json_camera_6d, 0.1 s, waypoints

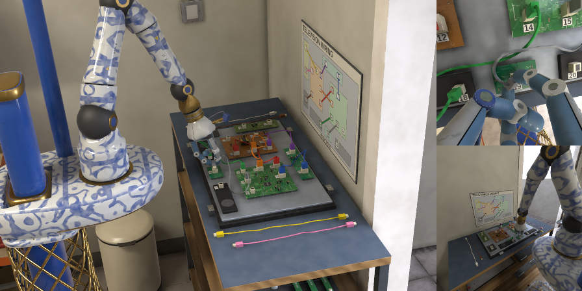R -14 43 1936, 38 85 36, -44 50 -74, 23, tips 0 29 102, 14 6 149, -14 6 149. Base. Camera 1053, -6 -87 -49
{"arm": {"position": [-0.014, 0.043, 1.936], "rotation": [0.814, -0.120, -0.568, -0.442, 0.505, -0.741], "gripper": 0.023, "thumb": [0.000, 0.029, 0.102], "index": [0.014, 0.006, 0.149], "middle": [-0.014, 0.006, 0.149]}, "base": [0.000, 0.000, 0.000]}

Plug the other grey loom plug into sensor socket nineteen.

{"arm": {"position": [-0.014, 0.044, 1.936], "rotation": [0.819, -0.118, -0.561, -0.433, 0.515, -0.740], "gripper": 0.007, "thumb": [0.000, 0.029, 0.103], "index": [0.002, 0.001, 0.145], "middle": [-0.003, 0.002, 0.145]}, "base": [0.000, 0.000, 0.000]}
